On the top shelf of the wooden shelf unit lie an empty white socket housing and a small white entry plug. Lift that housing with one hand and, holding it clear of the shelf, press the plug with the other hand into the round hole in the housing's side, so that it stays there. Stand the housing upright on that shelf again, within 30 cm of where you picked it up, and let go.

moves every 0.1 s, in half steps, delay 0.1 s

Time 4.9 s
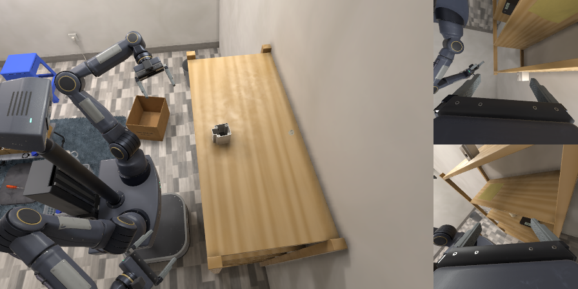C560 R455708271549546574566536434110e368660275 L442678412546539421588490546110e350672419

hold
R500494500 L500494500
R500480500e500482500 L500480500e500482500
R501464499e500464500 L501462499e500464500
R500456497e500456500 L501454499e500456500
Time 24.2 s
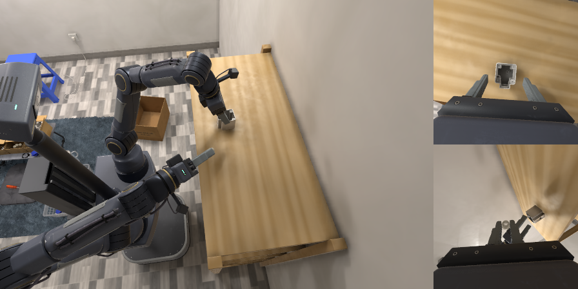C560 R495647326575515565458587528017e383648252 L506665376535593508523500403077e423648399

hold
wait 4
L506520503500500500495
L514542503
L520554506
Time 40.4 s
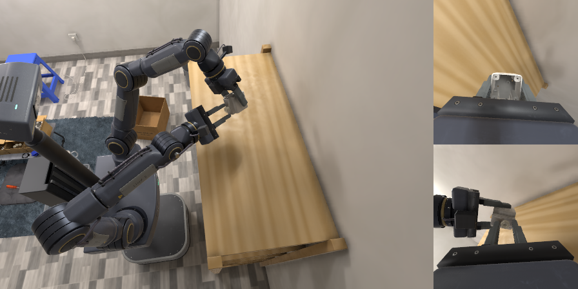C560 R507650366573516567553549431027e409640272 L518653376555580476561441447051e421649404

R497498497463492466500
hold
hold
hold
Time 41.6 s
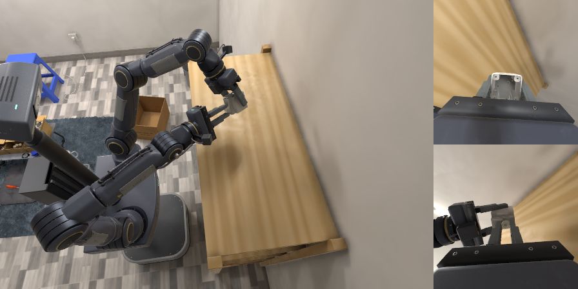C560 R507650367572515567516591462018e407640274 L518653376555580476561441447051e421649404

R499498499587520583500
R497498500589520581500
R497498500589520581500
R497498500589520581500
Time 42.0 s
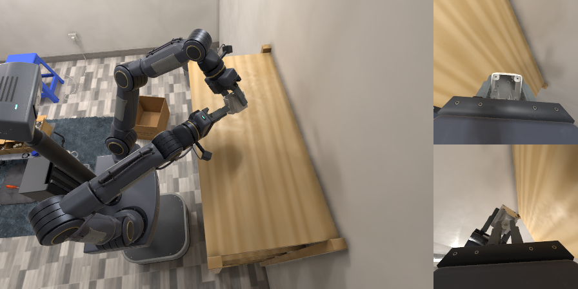C560 R507650367573516567463591518018e405640277 L518653376555580476562441447051e422649404

R499496499586520578500
R499496499588520580500
R499496499589520581500
R499498499589520581500
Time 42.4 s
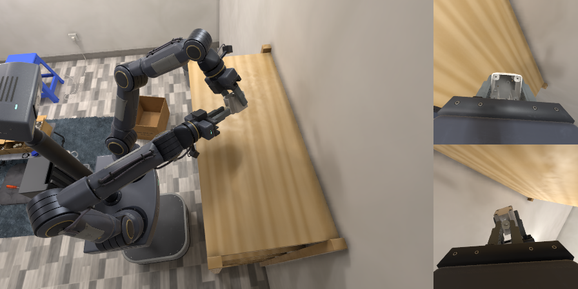C560 R507650367572516567431528567018e401640281 L518653376555580475562441448051e422649404

R499498499590520580500
R500498497589520581500
R500496497590520583500
R500496497589522581500
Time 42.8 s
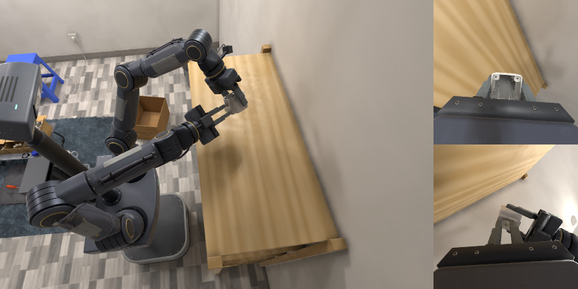C560 R507650367572516568457434562018e397640288 L518653376555580476562441448051e422649404

R500498497588522580500
R500498497589520581500
R500498497589520581500
R500498497589520581500
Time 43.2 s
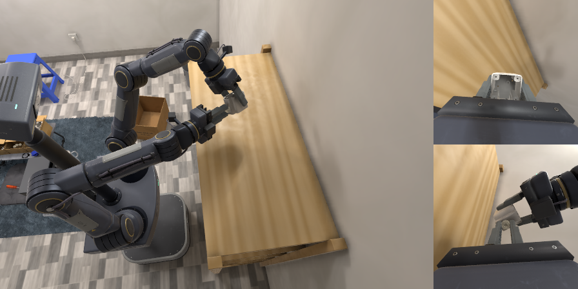C560 R507650367572516567508401515018e393641295 L518653376555580476562441448051e422649404

R500498497588520580500
R500498497589522581500
R499500496587520583500
R499500496588520580500
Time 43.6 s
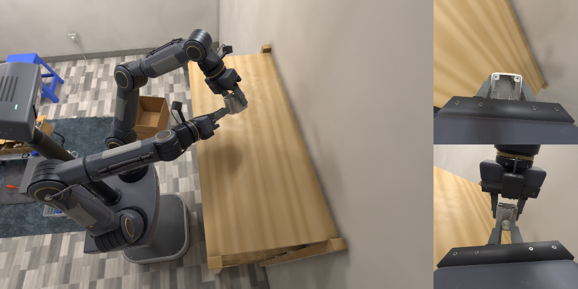C560 R507649367573516567558434453018e391643302 L518653376555580476562441447051e422649404

R500500497589520581500
R500500497574518568500
R499500496538510535500
hold
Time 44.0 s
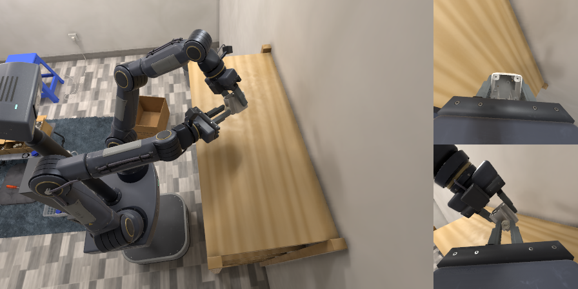C560 R508650367573516567567504426018e390644306 L518653376555580476562441447051e422649404

hold
R497498497500500500510
hold
hold
hold
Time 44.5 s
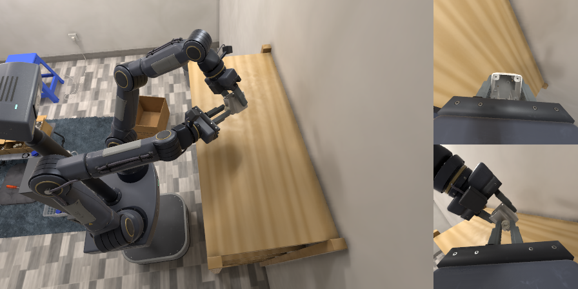C560 R507649367573516567567506426018e389645306 L518653376555580476562441447051e421649404

hold
hold
R497500500496498496500
R499500499466492469500
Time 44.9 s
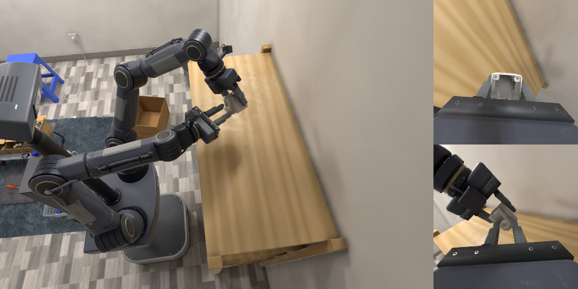C560 R508650367573516567567505426028e389645306 L518653376555580476561441447051e421649404

R497498497433484439500
R496498498414480422500
R496498498414480419500e505496485
R497498500411480416500
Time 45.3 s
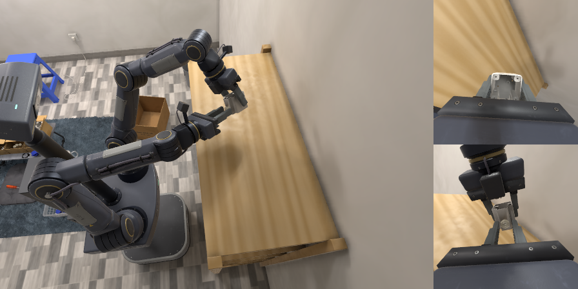C560 R508650367572516567563444446028e390644303 L518653376555580476561441447051e421649404

R499498499413480417500
R497498497413482417500
R497500497413482417500
R496500498411480419500
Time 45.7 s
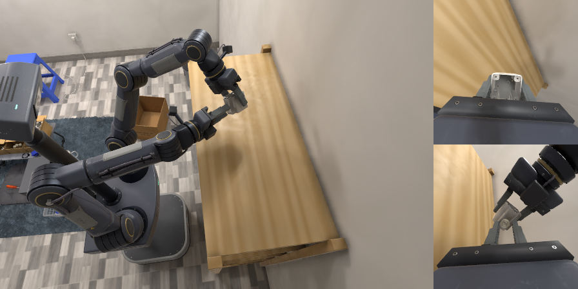C560 R508650367573515567516401505028e392642299 L518653376555580476561441447051e422649404

R499498499411480419500
R499498499412482420500
R497498497413482417500
R497498497411480416500
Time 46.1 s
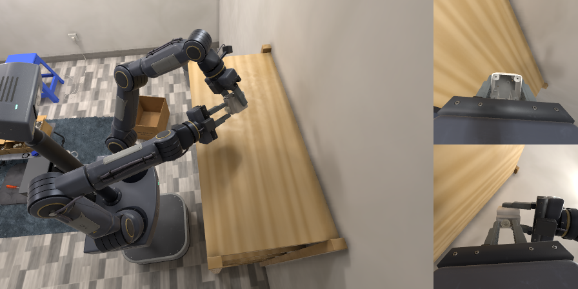C560 R508650367572516567458434562028e395641292 L518653376555580476561441447051e422649404

R497500497411480419500
R499498499412482420500
R497498500414482419500
R496498498414480419500
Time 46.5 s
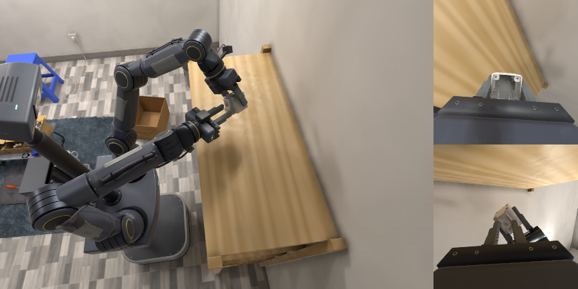C560 R508650367572516567431516571028e400640284 L518653376555580476561441447051e422649404

R496500498411480419500
R497498497411482419500
R499498499414482419500
R497500500414480419500
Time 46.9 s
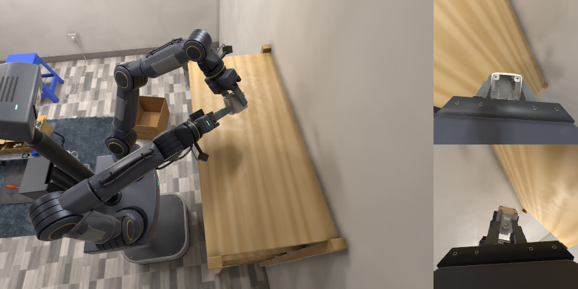C560 R508650367572516567463591519028e404640278 L518653376555580476561441447051e422649404

R497500497411480419500
R497498497411482419500
R497498500413482417500
R497498500414480419500
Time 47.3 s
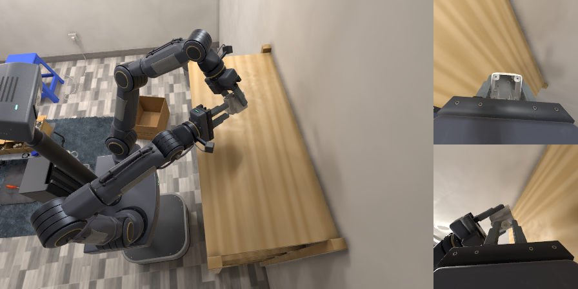C560 R508650367572516567515591462028e406640276 L518653376555580476561441447051e422649404

R497500497414480419500
R497498497414480419500
R496498498415482420485
R497498500445488450500
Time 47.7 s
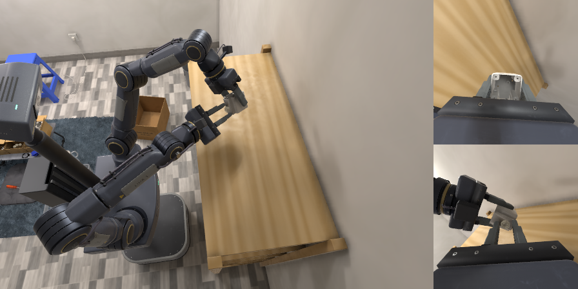C560 R508650367572516567562528427028e410641272 L518653376555580476561441447051e422649404

R496500501479496481500
R496498498497500497500
hold
hold
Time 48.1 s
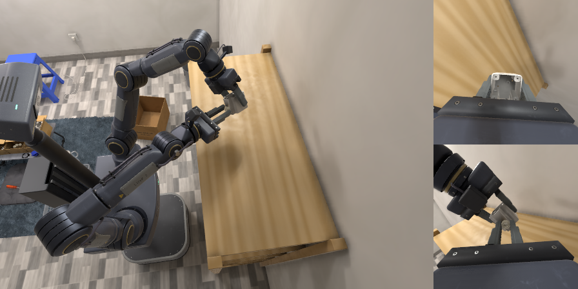C560 R508650367572516567567505426018e410641271 L518653376555580476561441447051e422649404

R499500499504500504500
R499500499533508530500
R499500499567516561500
R496498498583518578500
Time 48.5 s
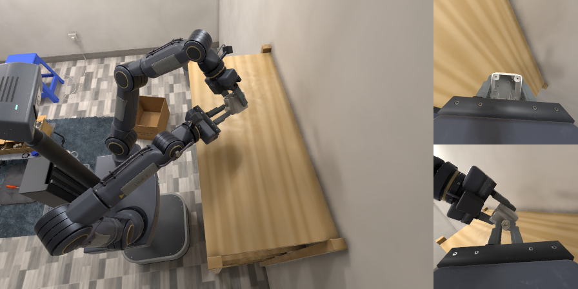C560 R508650367572516567562527427018e410641272 L518653376555580476562442447051e422649404

R497498497587518583500
R499498499587520583500
R499498499588520580500
R497498500589520581500
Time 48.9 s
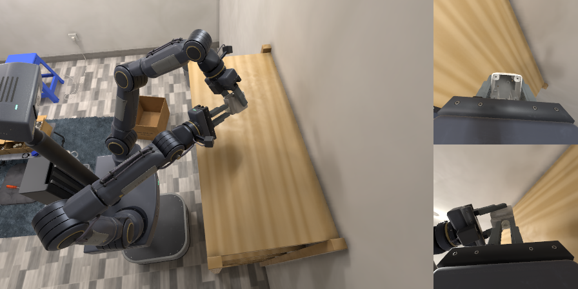C560 R508650367572516568516591462018e408640274 L518653376555580476562441447051e422649404

R497498497587520583500
R497498497586520581500
R499498499588520580500
R499498499589520581500
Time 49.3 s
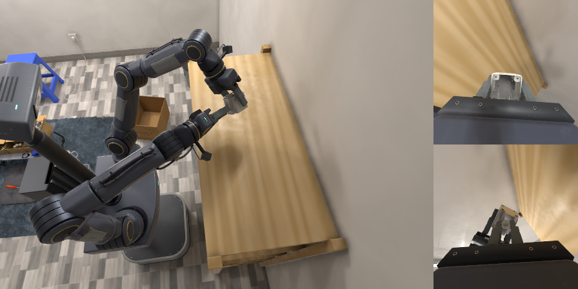C560 R508650367572516567451580534018e404640279 L518653376555580476562441447051e422649404

R499498499586520581500
R499498499587520583500
R497498500589520581500
R499498499586520578500
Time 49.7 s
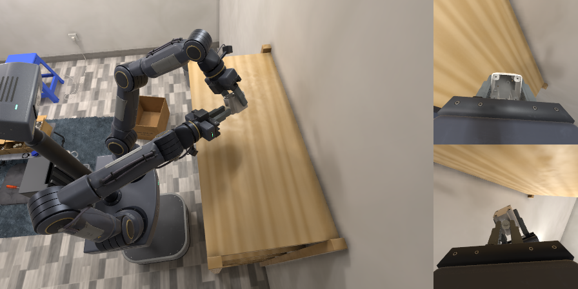C560 R508650367572516567431516570018e401640282 L518653376555580476562441447051e422649404

R499498499588520580500
R499496499588520580500
R497498497589520581500
R497498497589520581500
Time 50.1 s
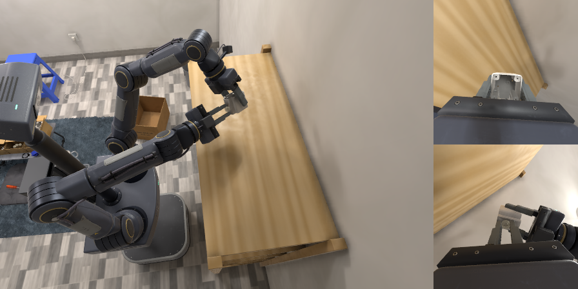C560 R508650367572516567463426557018e396641291 L518653376555580476562441448051e422649404

R500498497588518580500
R500498497589520581500
R500498497587520583500
R497498497586520581500
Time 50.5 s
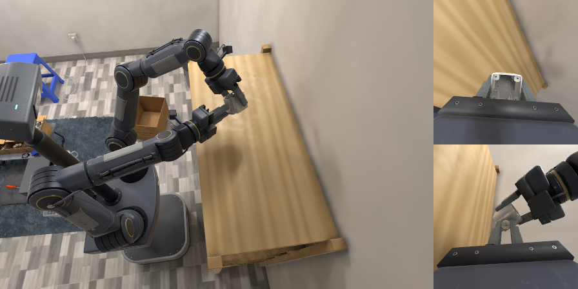C560 R508650367572516567515401507018e393642297 L518653376555580476562441448051e422649404

R499498496589520581500
R500498497588520580500
R500500497590520583500
R499500496587520583500
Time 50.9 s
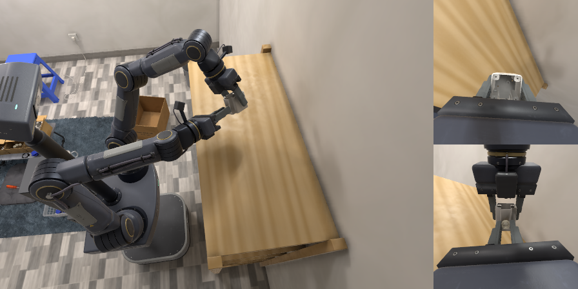C560 R508650367572516568565452442018e391644304 L518653376555580476562441447051e422649404

R497498497583520578500
R497498497556514552500
R499498499521506519500
hold
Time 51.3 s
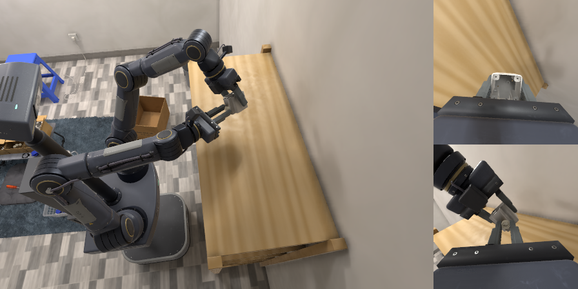C560 R508650367572516567567505426018e390645307 L518653376555580476562441447051e422649404

R499500496500500500500
hold
R497498497
R497498497
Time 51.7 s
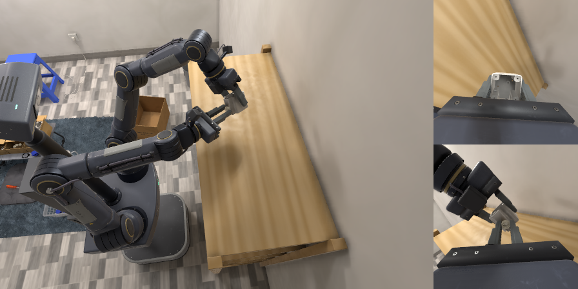C560 R508650367572516567567506426018e390645307 L518653376555580476562441447051e422649404

R497498497500500500510
hold
hold
hold
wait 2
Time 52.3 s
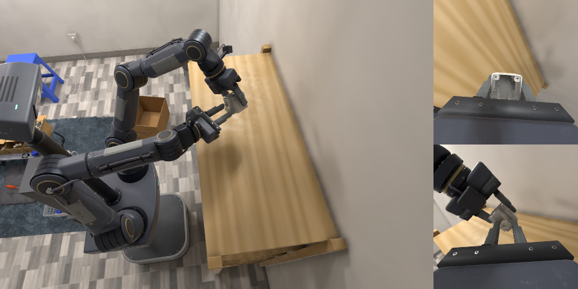C560 R508650367572516567567506426028e390645307 L518653376555580476562442447051e422649404

R497500500496500496500
R497500500469492469500
R496498498434484438500
R499498496415482420500
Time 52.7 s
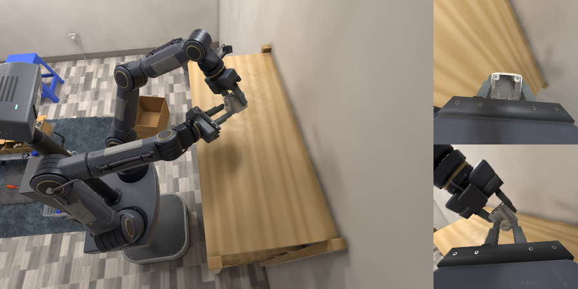C560 R508650367572516567569494428028e390644306 L518653376555580476561441447051e422649404

R496498498411482419500e505496490
R496498498411480419500
R497498500413480417500
R499498499413480417500
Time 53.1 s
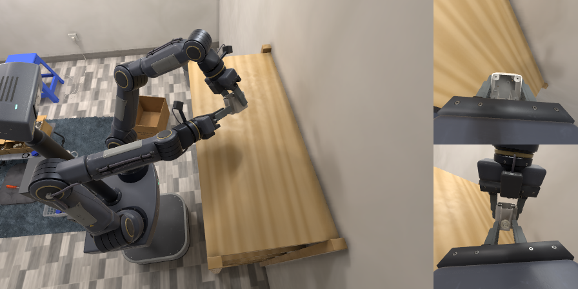C560 R508650367572516567550420466028e391643302 L518653376555580476561441447051e422649404

R499500496411480419500
R497498497410480417500
R496498498413480417500
R497498497414482419500
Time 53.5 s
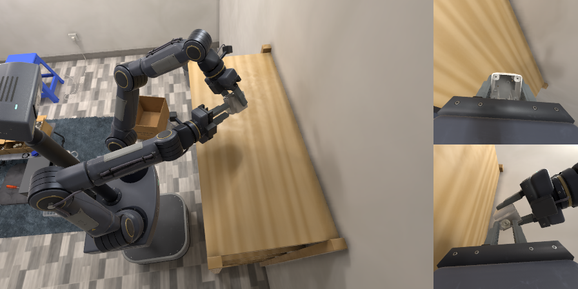C560 R508650367572516567485408537028e395641293 L518653376555580476561441447051e421649404

R497500497410482417500
R496500498411480419500
R497498500412480420500
R500498497413480417500
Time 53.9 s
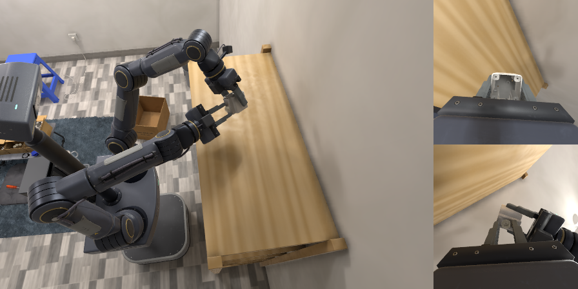C560 R508650367572516567442461572028e398640288 L518653376555580476561441447051e421649404

R496498498414480419500
R497498497411480419500
R496498498410482417500
R497498500414482419500
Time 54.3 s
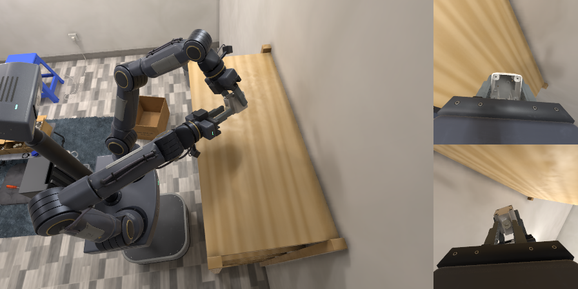C560 R508650367572516567437557553028e403640281 L518653376555580476561441447051e421649404

R497498500414480419500
R497498497412480420500
R497498497411480419500
R496498498413480417500
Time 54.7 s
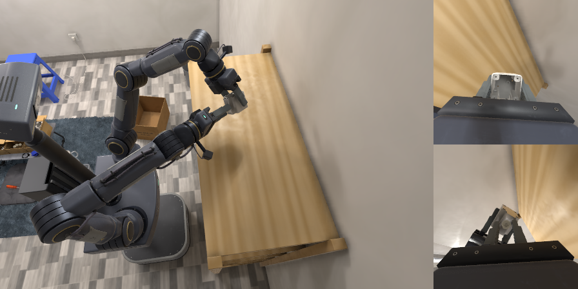C560 R508650367572516567476597502028e405640277 L518653376555580476561441447051e421649404

R497498500414482419500
R497500500415482420500
R497500497413480417500
R497498497414480419500
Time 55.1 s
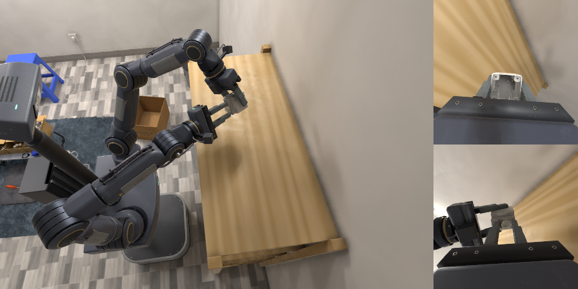C560 R508650367572516567536574443028e408640274 L518653376555580476561441447051e421649404

R497498497414482422485
R496498498444488448500
hold
hold
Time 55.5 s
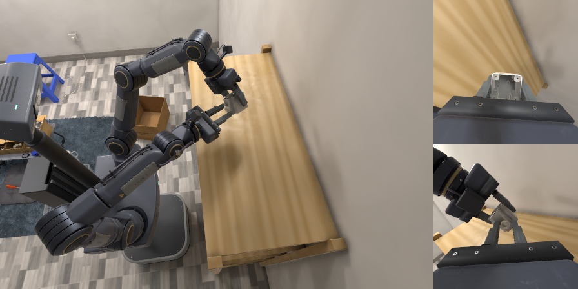C560 R508650367572516567567506426028e411641271 L518653376555580476561441447051e421649404

R497500500500500500500
hold
hold
hold
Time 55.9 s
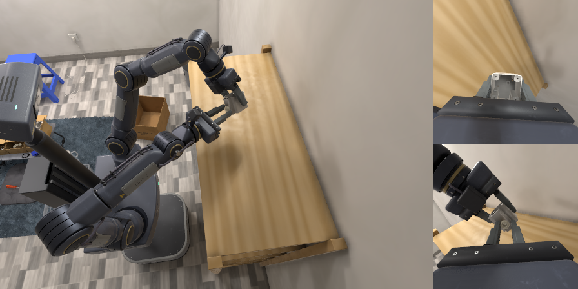C560 R508650367572516567567505426018e411641272 L518653376555580476561441447051e422649404

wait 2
R497498497504502504500
R499498499533508530500
R499498499567514561500
R499498499585518580500
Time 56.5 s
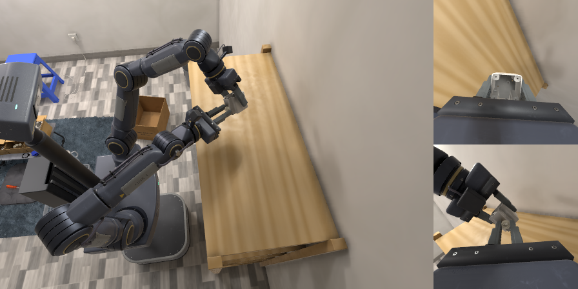C560 R508650367572516567565518426018e410641272 L518653376555580476562441447051e421649404

R497498497587520583500
R497498497586522581500
R497498500588522580500
R499498499589520581500 L497498500
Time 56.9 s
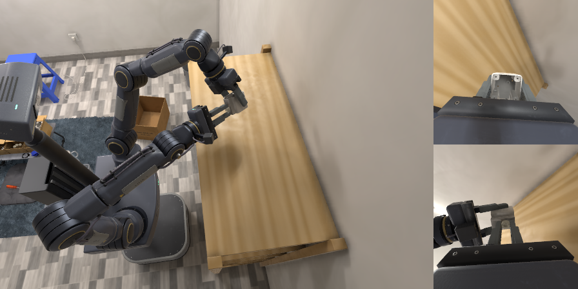C560 R508650367572516567523586454018e408640275 L518653376555580476562442447051e422649404

R499498499588518580500
R499498499587520583500
R499498499586520581500
R497498500589520581500
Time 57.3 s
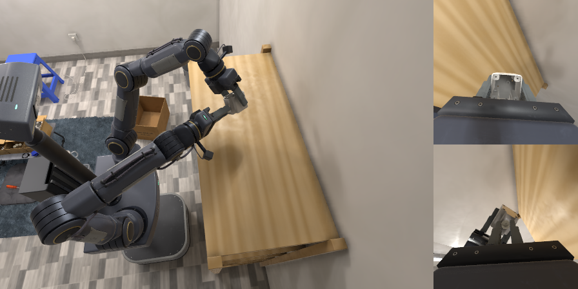C560 R508650367572516567463591517018e405640278 L518653376555580476562441447051e422649404

R499498499588520580500e481500529
R499498499587520583500
R499496499587520583500
R499496499588520580500
